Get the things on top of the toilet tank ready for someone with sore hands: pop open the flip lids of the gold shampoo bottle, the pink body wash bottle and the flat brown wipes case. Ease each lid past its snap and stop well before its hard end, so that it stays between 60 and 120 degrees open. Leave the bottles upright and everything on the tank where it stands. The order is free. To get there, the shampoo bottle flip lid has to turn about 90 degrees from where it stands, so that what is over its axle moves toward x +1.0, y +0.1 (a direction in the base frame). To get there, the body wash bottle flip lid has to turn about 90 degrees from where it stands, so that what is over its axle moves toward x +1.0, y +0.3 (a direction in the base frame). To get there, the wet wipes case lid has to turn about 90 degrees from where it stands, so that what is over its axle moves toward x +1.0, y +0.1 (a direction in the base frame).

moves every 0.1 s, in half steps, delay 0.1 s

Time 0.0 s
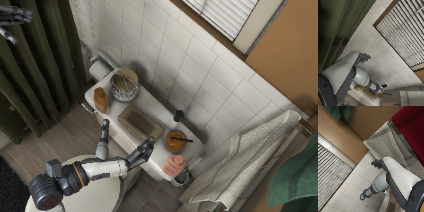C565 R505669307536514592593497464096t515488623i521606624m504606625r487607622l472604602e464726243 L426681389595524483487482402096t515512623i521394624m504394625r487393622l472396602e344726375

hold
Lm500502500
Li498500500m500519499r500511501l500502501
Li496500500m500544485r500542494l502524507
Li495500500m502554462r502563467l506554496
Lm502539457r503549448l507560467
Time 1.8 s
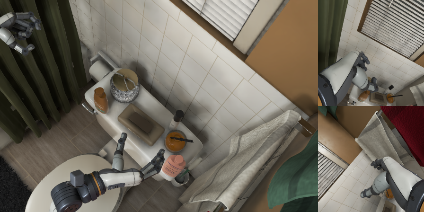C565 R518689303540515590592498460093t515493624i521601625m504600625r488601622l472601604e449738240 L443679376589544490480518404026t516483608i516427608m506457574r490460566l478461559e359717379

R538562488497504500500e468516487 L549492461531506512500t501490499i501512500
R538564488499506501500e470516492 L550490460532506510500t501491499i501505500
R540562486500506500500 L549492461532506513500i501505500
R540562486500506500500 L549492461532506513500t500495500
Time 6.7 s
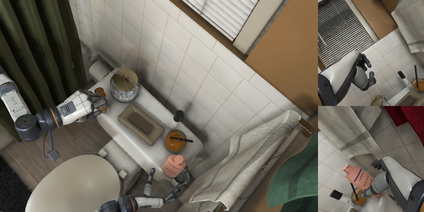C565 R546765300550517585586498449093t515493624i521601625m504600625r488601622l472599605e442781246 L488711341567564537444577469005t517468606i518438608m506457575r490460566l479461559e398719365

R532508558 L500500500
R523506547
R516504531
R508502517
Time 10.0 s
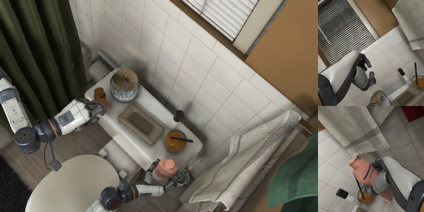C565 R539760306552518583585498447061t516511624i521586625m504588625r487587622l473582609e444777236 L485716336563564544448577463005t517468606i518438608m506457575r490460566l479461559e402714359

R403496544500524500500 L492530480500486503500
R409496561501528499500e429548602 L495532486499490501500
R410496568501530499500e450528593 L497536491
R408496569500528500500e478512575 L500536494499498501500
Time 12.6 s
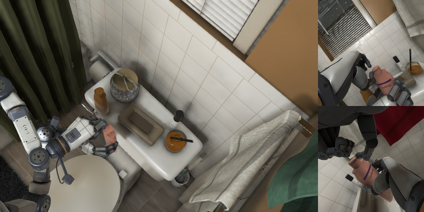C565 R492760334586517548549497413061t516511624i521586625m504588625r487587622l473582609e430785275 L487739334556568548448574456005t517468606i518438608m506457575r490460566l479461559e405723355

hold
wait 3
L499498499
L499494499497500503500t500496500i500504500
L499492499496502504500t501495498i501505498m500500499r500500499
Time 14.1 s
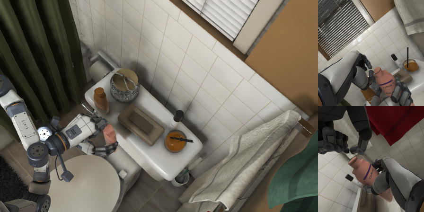C565 R492760334586517548549497413061t516511624i521586625m504588625r487587622l473582609e430784275 L486735334551575542443567452000t518464606i519443608m506457574r490460566l478461560e404720355

L500494500e501480496
L500492500
L501490501500500500500
L501492501
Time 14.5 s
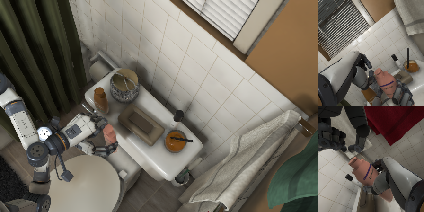C565 R491760334586517548549497413061t516511624i521586625m504588625r487587622l473582609e430785275 L486734334551575542443567452000t518464606i519442608m506457575r490460567l478461560e404717355

L500492500
hold
hold
hold
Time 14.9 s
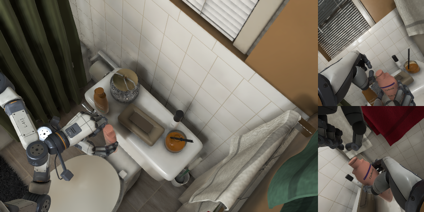C565 R491760334586517548549497413061t516511624i521586625m504588625r487587622l473582609e430785275 L487733334551575542443567452000t518464606i519442608m506457575r490460567l478461560e404716355

L501512501504500496500t500504500i499496500
Rm501487498r500494499 L501524501507498493500
L503526500509498492500
L503526500507500490500e503526500
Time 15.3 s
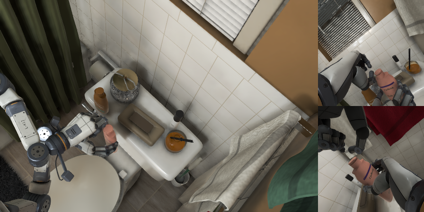C565 R491760334586517548549497413061t516511624i521586625m504588625r487587622l473582609e430785275 L487736335553571545446570454004t518467606i518439608m506457575r490460567l478461560e405719355

L506522503504500493500e500530500
L508518506504500496500e499522501
L506510503e499512501
Le500506500
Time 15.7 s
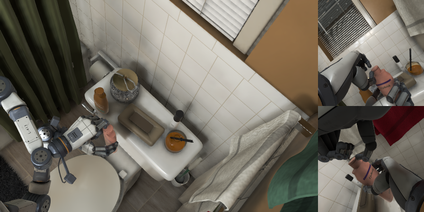C565 R492761334586518548549497413061t516511624i521586625m504588625r487587621l473582609e430785275 L488740335557567548449574457005t518467606i518438608m506457575r490460567l478461560e405724355

hold
hold
L500498500
L503498503
L504500504499500499500
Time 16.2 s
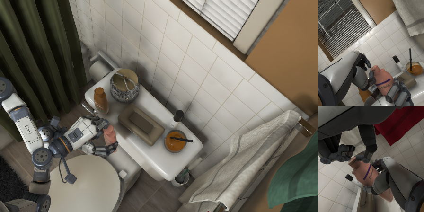C565 R491760334586517548549497413061t516511624i521586625m504588625r487587621l473582609e430785275 L489740335557567548449574457005t518467606i518438608m506457575r490460567l478461560e405724355

L504500504
L506500503
L506500503
L504500501
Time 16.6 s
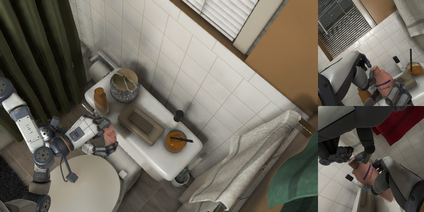C565 R491760334586517548549497413061t516511624i521586625m504588625r487587621l473582609e430785275 L490740336557567548449574457005t518468606i518438608m506457575r490460567l478461560e405724354

L504500501
L506500503
L504500504
L503500503
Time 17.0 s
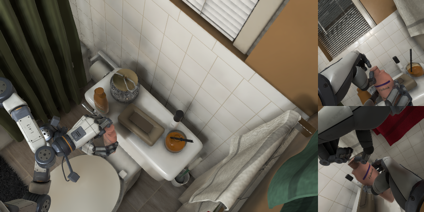C565 R492761334586518548549497413061t516511624i521586625m504588625r487587621l473582609e430785275 L491740337557567548449574457005t518468606i518438608m506457575r490460567l478461560e405724354

L504500504
R500498500500500500500 L499500499t499501501
hold
hold
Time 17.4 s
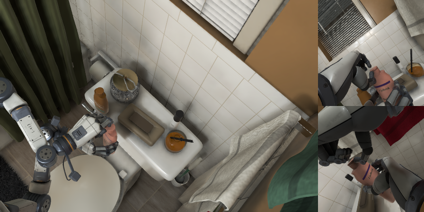C565 R492760334586518548549497413061t515511624i521586625m504588625r487587621l473582609e430785276 L491740337557567548449574457005t517468606i518438608m506457575r490460567l478461560e405724354

hold
hold
hold
L501496501500500503500t501499500
L501492501497500506500
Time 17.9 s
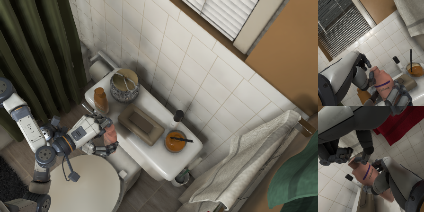C565 R492760334586518548549497413061t515511624i521586625m504588625r487587621l473582609e430785276 L491740337557567548449574457006t517468607i518438608m506457575r490460567l478461560e405724354

L501490501494500506500
R499500499 L500492500494500506500t500499499i500504500
L499492501496500507500t501494497i501505498m500500499r500500499l501500499
L500492500496500507500i501503498m500500498r500500497l501500498
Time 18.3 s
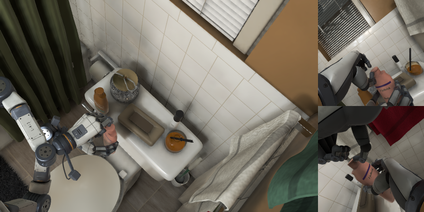C565 R492761334586518548549497413061t515511624i521586625m504588625r487587621l473582609e430785275 L491739337553571545446570454005t517469607i518440608m506457574r490460567l478461560e405723354

L501490501496500504500t500493497i500503498m500500497l500500497
L500490500497500503500t500493497i500502499r500500497
L501488501499500501500t500492496i500502499m500500498r500499498l500500498
L501488501i500502500m500499498r500499498
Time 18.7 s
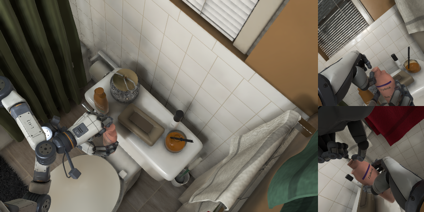C565 R492760334586518548549497413061t516510625i521586625m504587625r487587621l473582609e430785276 L491738337551574543443567452003t518468608i519444606m506457571r490460563l478461557e405722354

L500486500t500491495i500502500m500500498r500499498l501499498
L500486500t500490494i500502499m500500497r500499498l500499498
L500486500m500500497r500499498
L500486500t499494497i499497503m500500503r500500502l500501502
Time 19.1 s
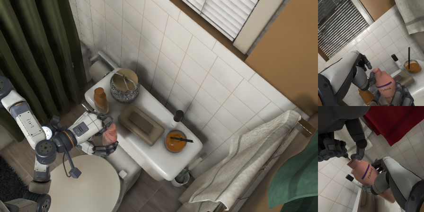C565 R492759334586518548549497413061t518510625i522586625m505587625r487587621l473582609e430785276 L491736337551575543443567452002t518469609i519446605m506457568r490459560l479460555e405722354

Rt498537491m500488499r500493501 L499484501t499493496i499496503m500500504e500484500
L499484501t499492495e499478501
Lt500489492m500500502r500500502l500500502
Lt500487491m500500502
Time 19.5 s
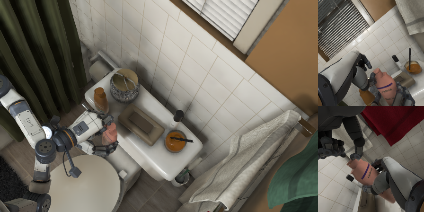C565 R492759334586517548549497413061t518510624i522586625m505587625r487587621l473582609e430785276 L491735337551574543443567452007t518471611i518443608m507457571r490459563l478461557e405719354

Lm500500502r500500502l500500502
Rt502536492m500487498r501494500 Lt500501501m500500502
Lt500504503r500501501
Lt500504503r500501501
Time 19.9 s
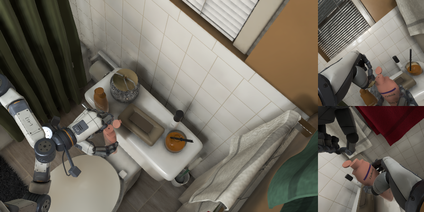C565 R492761334586518548549497413061t514511624i521586625m504588625r487588622l473582609e430785275 L491733337551574543443567452000t518460604i518442608m507457574r490459565l478461559e405718354

L499504499
L499506499
hold
Rt504536492
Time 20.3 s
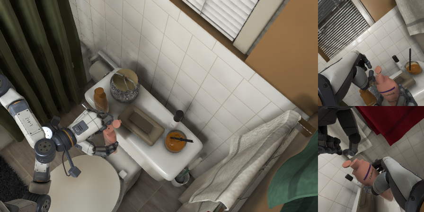C565 R492761334586518548549497413061t514511624i521586625m504588625r487588622l473582609e430785275 L491734337551574543443567452000t518463606i518442608m507457574r490460566l478461559e405719354

hold
hold
L503482506499514501500t500512500i499489500
R500498500500498500500 L505466514499530504500t499511500i498488500e470472546
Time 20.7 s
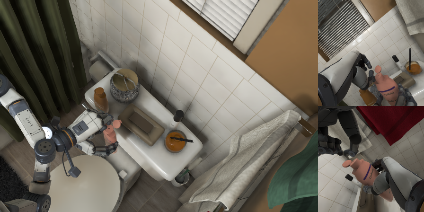C565 R492761334586518548549497413061t515511624i521586625m504588625r487588622l473582609e430785275 L491734337551575542442566453000t518464606i518442608m507457574r490460566l478461559e404718356

R500498500500490500500 L505464520499534504500t500510500i499491500e461460552
R499498499500482500500 L507472518497534503500t500504500e460472547
R500500497500480500500 L507482516497534500500t500502500
R501500499500478500500e520498458 L505490517500534497500
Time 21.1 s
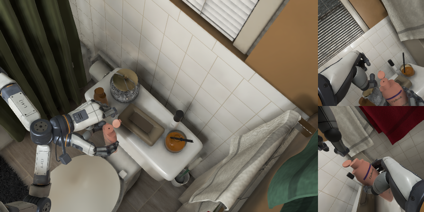C565 R491761334581518556557497418061t515511624i521586625m504588625r487588622l473582609e431787270 L493727341558577527430564468017t517475606i517431608m507457574r490460566l478461559e395713367

R501498499500478500500 L505500517500534497500
R501500499500480500500 L508504517500534497500
R501500499500480500500 L508506517500536497500
R501498499500478500500 L510508516499536496500
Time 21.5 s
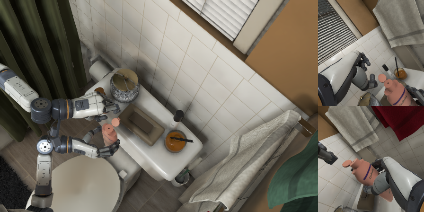C565 R491761335571518568570497428061t515511624i521586625m504588625r487588622l473582609e435786261 L495727344564576512426565487017t517476606i517431608m507457574r490460566l478461559e388715374

R503498497500478500500 L511518517500534492500
R503498497500480500500e520492458 L510530519499532487500
R500498500500488500500 L508540514497526489500
R500498500 L507540510497522489500
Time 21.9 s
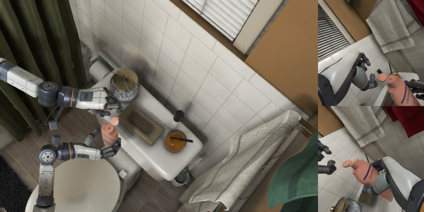C565 R491760335559518578580497440061t515511624i521586625m504588625r487588622l473582609e438784253 L497732348570571495429570505017t517476606i517431608m507457574r490460566l478461559e383721378

L503534506499514490500
L501528501499508493500
Rt504536492i499480498 L500516497
hold
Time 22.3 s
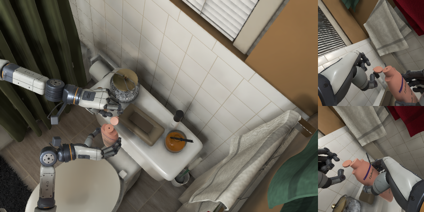C565 R491760335559518579580497440061t515511624i521586625m504588625r487588622l473582609e438784253 L498739348573567487434574512017t517476606i517431608m507457574r490460566l478461559e383728378

hold
hold
hold
L500498500
L500496500
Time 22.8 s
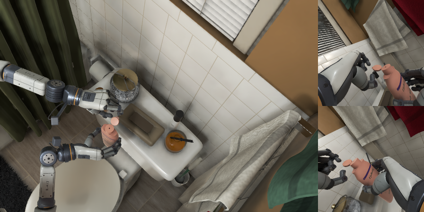C565 R491760335559518579580497440061t516511624i521586625m504587625r487587622l473582609e438784253 L498740348573567487434574512017t517476606i517431608m507457574r490460566l478461559e383728378

L500496500
hold
hold
L510502496
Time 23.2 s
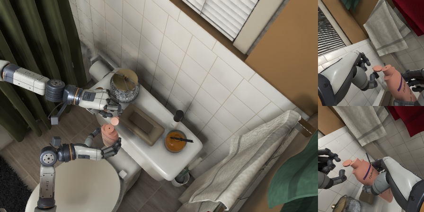C565 R491760335559518579580497440061t516511624i521586625m504587625r487587622l473582609e438784253 L498739348573567487434574512017t517476606i517431608m507457574r490460566l478461559e383727378

L520502492
L520502489
L516498490
L510490493
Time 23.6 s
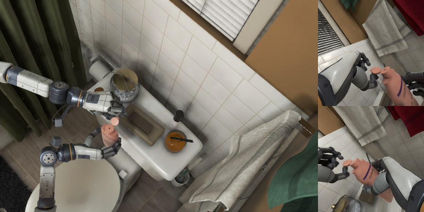C565 R491760335559518579580497440061t516511624i521586625m504587625r487587622l473582609e438784253 L502739346573567487434574512017t517476606i517431608m507457574r490460566l478461559e386727375

L504484496
Rt501536492r501494499 L501482499
L500482497
L499484496
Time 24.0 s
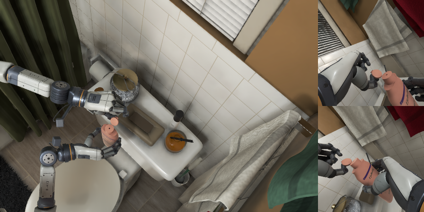C565 R491760335559518579580497440061t516511624i521586625m504587625r487587622l473582609e438784253 L502736346573567487434574511017t517476606i517431608m507457574r490460566l478461559e387724375

L497486494
L496488496
L494490494
L493492493
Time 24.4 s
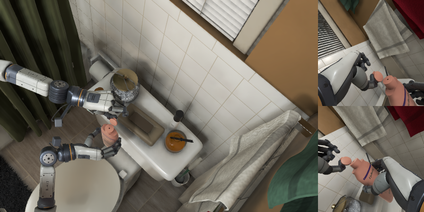C565 R491760335559518579580497440061t516511624i521586625m504587625r487587621l473582609e438784253 L502733344573567487434574511017t517476606i517431608m507457574r490460566l478461559e387722375

L494494494
L497496497
hold
hold
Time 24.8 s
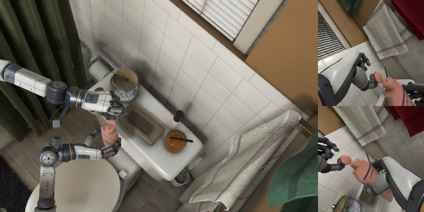C565 R491760335559518579580497440061t516511624i521586625m504587625r487587621l473582609e438784253 L501732343573567487434574511017t517476606i517431608m507457574r490460566l478461559e387722376

hold
hold
hold
L494500508
R503500497 L487498518
